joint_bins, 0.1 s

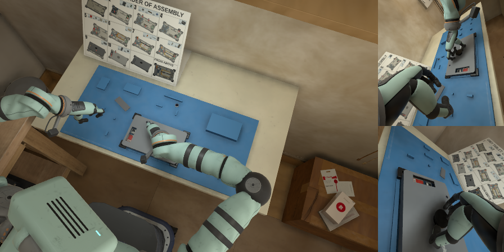R joints 99 49 -88 116 74 -59 74, 471 4 21, 1 0 -100, 71 70 1, 24, tips 11 17 90, 13 70 90, 5 37 59. L joints 59 86 -30 132 112 -76 40, 425 203 130, 0 0 -100, -71 71 -1, 14, tips 14 -21 90, 14 -58 92, 6 -36 62. Torso joints 195. Base. Camera 197 -206 996, 35 10 -93, 36 -93 3

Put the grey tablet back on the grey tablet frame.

128 128 128 128 128 128 128 141 128 127 128 128 128 128 128 128 128 128 128 128 128 128 128 128 43 128 128 128 128 128 128 128 128 128 128 128 128 128
